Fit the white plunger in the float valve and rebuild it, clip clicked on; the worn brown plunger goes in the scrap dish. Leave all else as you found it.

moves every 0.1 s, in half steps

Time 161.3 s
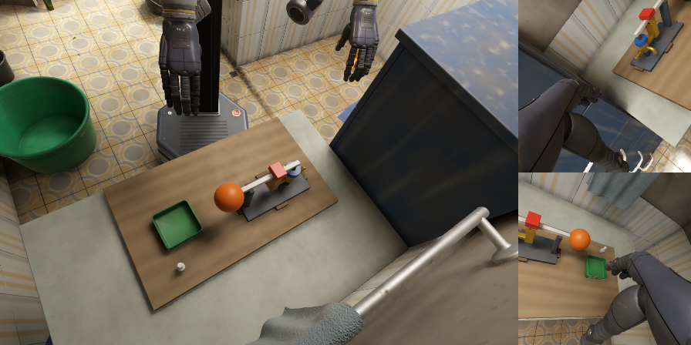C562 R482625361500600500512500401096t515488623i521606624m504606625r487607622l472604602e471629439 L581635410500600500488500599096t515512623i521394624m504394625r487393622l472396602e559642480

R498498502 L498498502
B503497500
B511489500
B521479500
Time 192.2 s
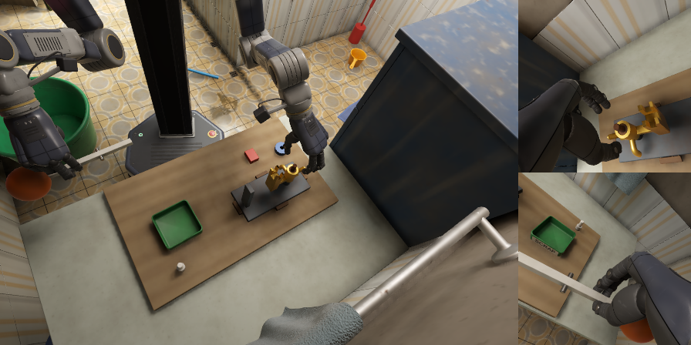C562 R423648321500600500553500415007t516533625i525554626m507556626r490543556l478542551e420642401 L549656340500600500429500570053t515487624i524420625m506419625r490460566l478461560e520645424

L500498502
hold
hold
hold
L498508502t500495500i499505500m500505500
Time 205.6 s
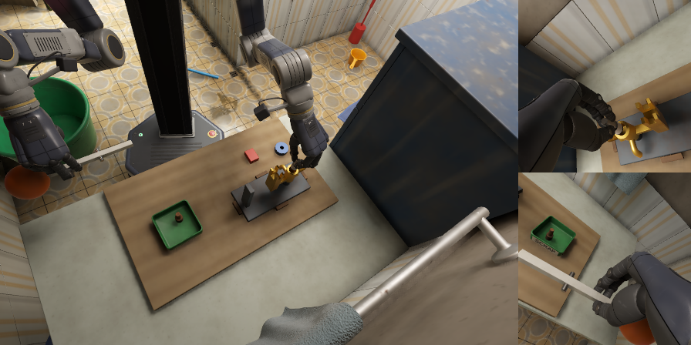C562 R423648321500600500553500415007t515533625i524554626m506555625r490543556l478542551e420642401 L549657339500600500434500575002t515462624i524445625m506445625r490457556l478459551e521645426

L498498502
hold
hold
L496500504496498498500
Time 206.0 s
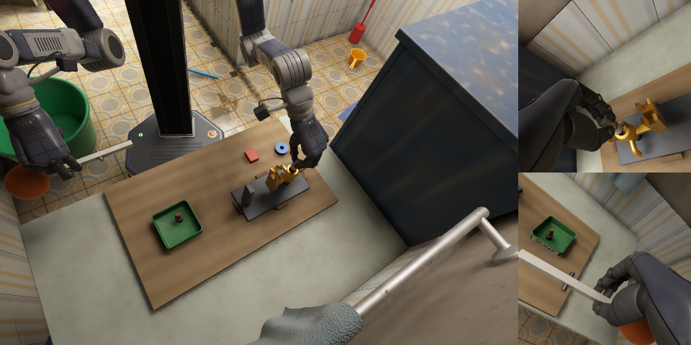C562 R423648321500600500553500415007t515533625i524554626m506555625r490543556l478542551e420642401 L549657339500600500434500575002t514462624i524445625m506445625r490457556l478459551e521645426

L494502506490498494500
L494508506488500493500
L496516506490500492500
L496524504
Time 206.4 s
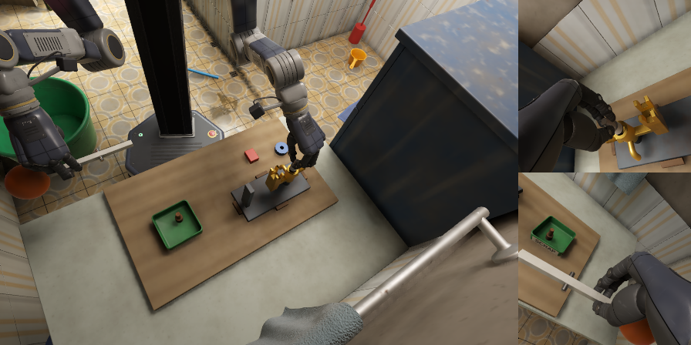C562 R423648321500600500553500415007t515533625i524554626m506555625r490543556l478542551e420642401 L549659340505600493434509574002t514462624i524445625m506445625r490457556l478459551e512648430

L498528502
L498526502
L498520502
hold
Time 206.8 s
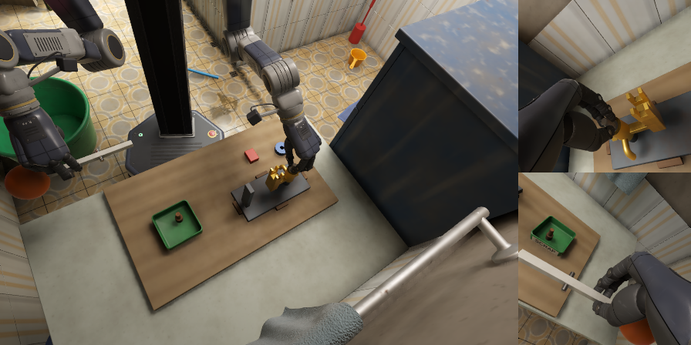C562 R423648321500600500553500415007t515533625i524554626m506555625r490543556l478542551e420642401 L549665340505600492434509574002t514462624i524445625m506445625r490457556l478459551e508649432

hold
hold
L498500502t500494499i499504499m500503499
Lt499500500i500501500m500501500
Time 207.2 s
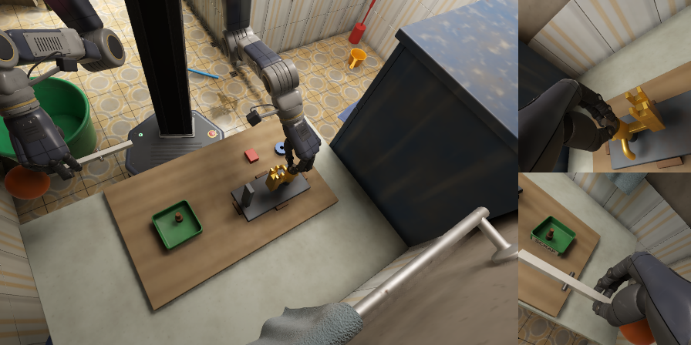C562 R423648321500600500553500415007t515533625i524554626m506555625r490543556l478542551e420642401 L549665340505600492434509574002t514462624i524445625m506445625r490457556l478459551e507649432

Lt500501500i500499500m500498500
L498498502t500503500i500497500m500497500
L498484502t500504500i500496500m500496500
L498468502t500508500i500491500m500491500r500501502l500501501
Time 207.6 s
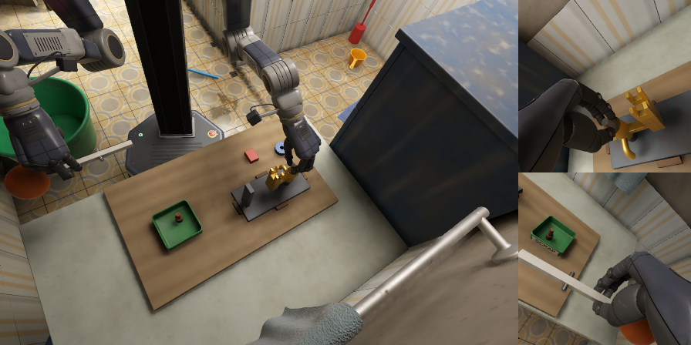C562 R423648321500600500553500415007t515533625i524554626m506555625r490543556l478542551e420642401 L549664340505600492434509574009t514465624i525442626m506441626r490457556l478459551e508649432

L500454506500492500500t501515500i499484500m500484500r500503503l500501504
L499454516502484502500t501522500i499479500m500479500r500501505l500501503
L498494544504478504500t500522500i499479500m500479500r500501503l501501505
L497540570504474506500r500500502l501501504
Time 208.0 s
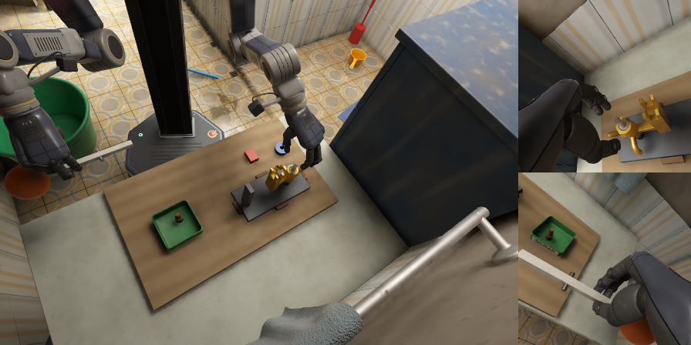C562 R423648321500600500553500415007t515533625i524554626m506555625r490543556l478542551e420642401 L549658344504600494426507567053t515487625i524419626m506419626r490459560l478460555e510648431

L496562584504472504500t500507500r500500502l501501504
L496562584504472504500r500500502l500500502
L496564580506472504500r500500502l500500502e383484519
L497562572506474504500r500500502
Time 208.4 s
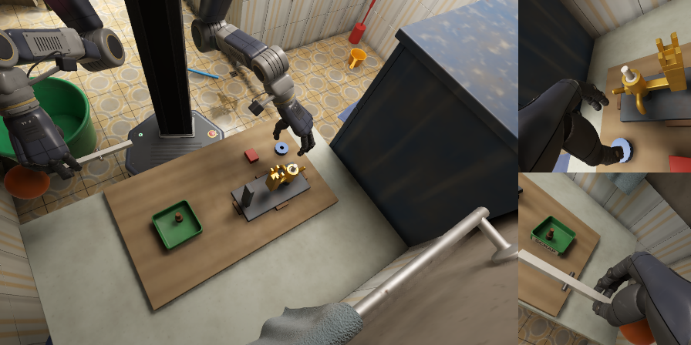C562 R423647321500600500553500415007t515533625i524554626m506555625r490543556l478542551e420642401 L548672363502600498413502550066t515494625i523413626m506413626r490459563l478461559e483647438

L498550546504480502500r500500502
L499536520502488502500r500500502
L498520508500494502500
hold
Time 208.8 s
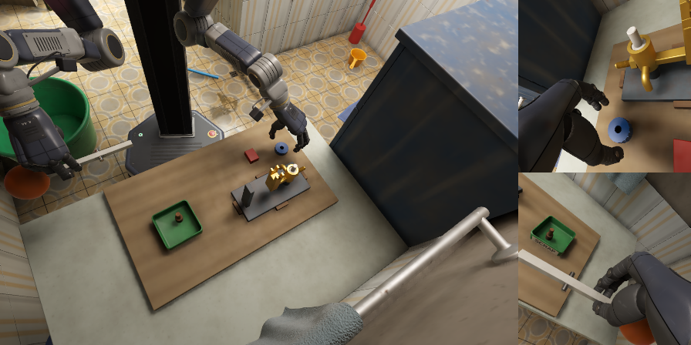C562 R423648321500600500553500415007t515533625i524554626m506555625r490543556l478542551e420642401 L548680369500600500408500540066t515494625i523413626m506413626r490459565l478461560e474645439

hold
hold
L500510500t500496500i500503500m500505500
L500522500502500498500
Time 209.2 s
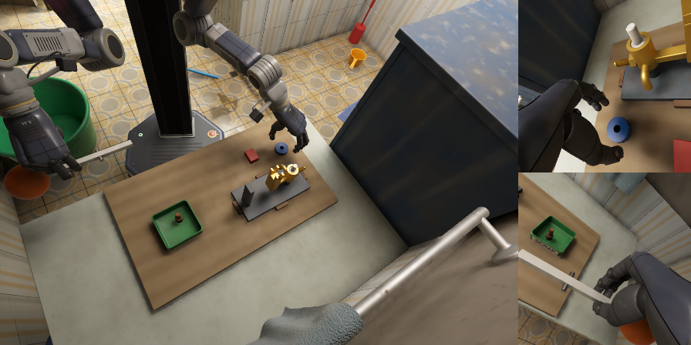C562 R423648321500600500553500415007t515533625i524554626m506555625r490543556l478542551e420642401 L548682369500600500408500540062t515492625i523414626m506415626r490459565l478461560e474645439

L500532502t500496500m500505500
L500536502t500496500i500503500m500505500
L500530502t500496500i500504500m500505500
L498520502t500496500m500505500
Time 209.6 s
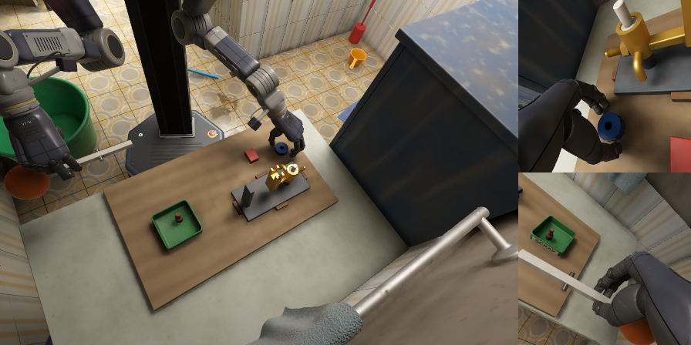C562 R423648321500600500553500415007t515533625i524554626m506555625r490543556l478542551e420642401 L548689369501600501408500540052t515487625i523419626m506421626r490459565l478461560e473645439

L498510502t500496500i500504500m500506500
Lt500496500i500505500m500506500
Lt500496500m500506500
L500502500t500496500i500506500m500506500
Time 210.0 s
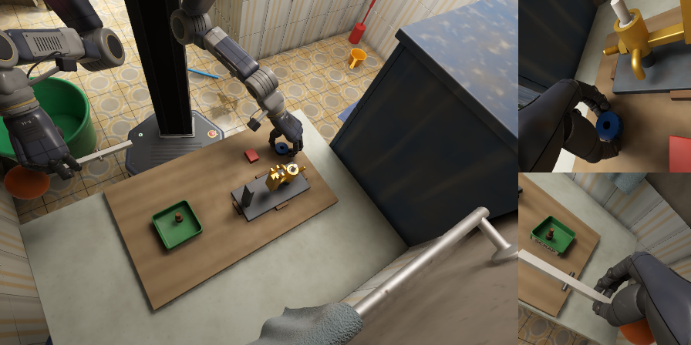C562 R423648321500600500553500415007t515533625i524554626m506555625r490543556l478542551e420642401 L548689369501600500408501540045t515485625i524421626m506428626r490459565l478461560e472644439

Lt500495500i500506500m500506500
L498502502i500507500m500506500
L498502502t500499499i500507499m500501499
Li500508499
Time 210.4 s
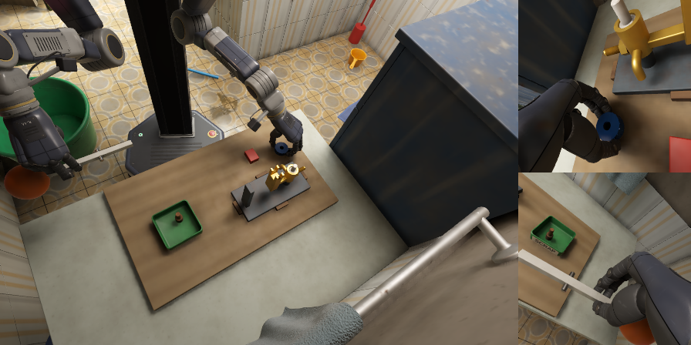C562 R423648321500600500553500415007t515533625i524554626m506555625r490543556l478542551e420642401 L548689369501600500408501540038t515484624i524430625m506431626r490459565l478461560e473644439

L498500502i500506500
L498484502i500505500
L498464502t500499500i500503500
L500434498t501491500i500502499m500503500l501500499
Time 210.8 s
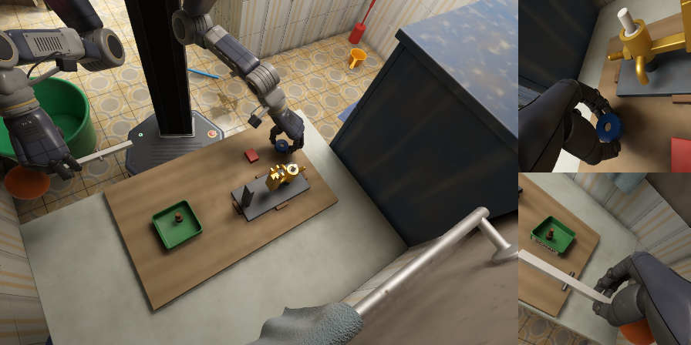C562 R423648321500600500553500415007t515533625i524554626m506555625r490543556l478542551e420642401 L548684369501600501408500540038t515485624i524433626m506432625r490459565l478461560e473645439

L501412488t501486499i499505499m500505499r500500497l501500497
Rt501518494m500494497 L502410464t501488499
L505418440t501488498i499507498m500506498r500500497l501500497
L507428426500500502500t501486498i499508498r500500497l501500497
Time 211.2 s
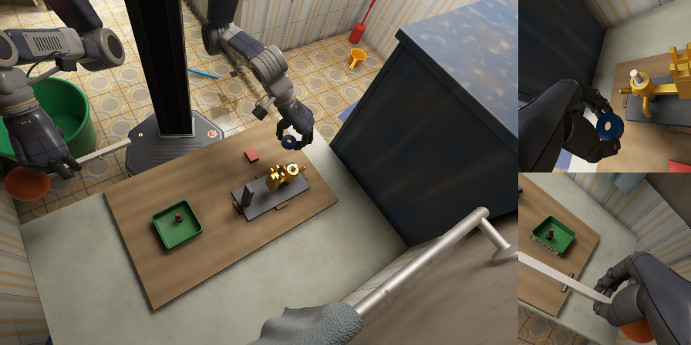C562 R423648321500600500553500415007t515533624i524554626m506556625r490543556l478542551e420642401 L549667361501600500408501540035t515482624i524432626m506432625r490459563l479461557e493649436

L506436420t501484497i499509497m499508497e680484444
L506444418t501483497r500500497l500500498e651466429
L506452420r500499497l500500498e609460423
L503482446498500500500l500500498e552476452
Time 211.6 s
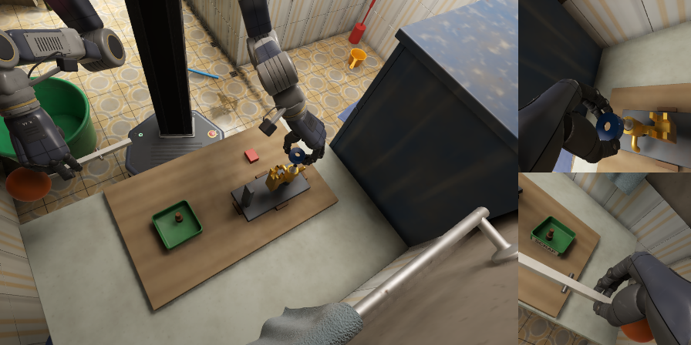C562 R423648321500600500553500415007t514533624i524554626m506556625r490543556l478542551e420642401 L550655341500600501408500540035t515482624i524433625m506433625r490459558l479461553e526643421

L499514476
L498518496r499499498l500499499
hold
hold
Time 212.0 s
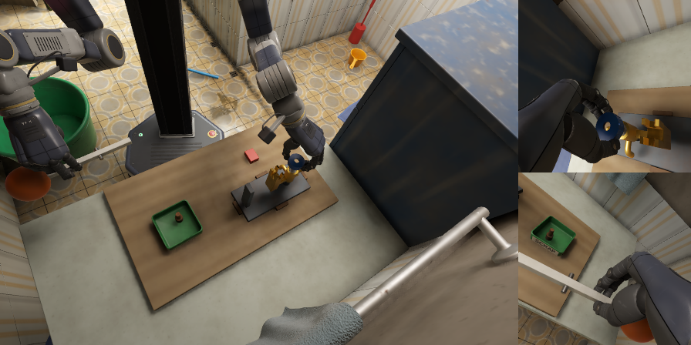C562 R423647321500600500553500415007t514533624i524554626m506556625r490543556l478542551e420642401 L550658339500600500408500540035t515482624i524433625m506433625r490458557l479460552e526643420

Lt502482497r500499499l500499499
L500500502
L500504500
L500510500
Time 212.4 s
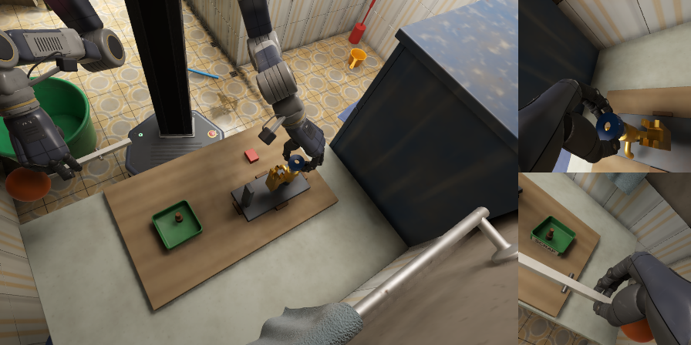C562 R423648321500600500553500415007t514533624i524554626m506556625r490543556l478542551e420642401 L550658339500600500408500540035t515482624i524433625m506433625r490457556l478459551e526643420

L500520502
L500528502
L498526502
Rt503518494i498491497m499492497 L498520502
